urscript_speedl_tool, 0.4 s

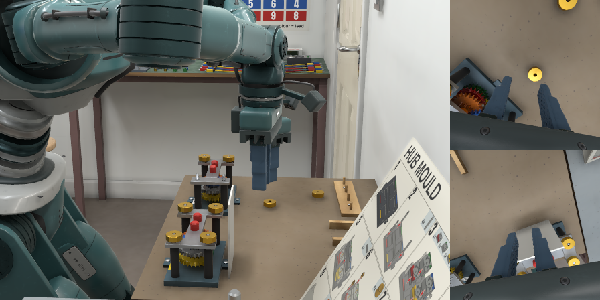R 55 334 970, 0 100 0, -23 0 -97, 21. L 77 417 1250, 0 100 1, 55 1 -83, 38. Base. Camera 485, 0 28 96, 100 1 0

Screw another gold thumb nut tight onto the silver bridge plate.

speedl(in_tool([0.000, 0.000, 0.000, 0.00, 0.00, 0.00]), a=5) # right
rq_move(207) # right
speedl(in_tool([0.004, 0.035, 0.021, 0.00, -0.01, -0.43]), a=5) # left
rq_move(166) # left
set_base([0.000, 0.000, 0.000])
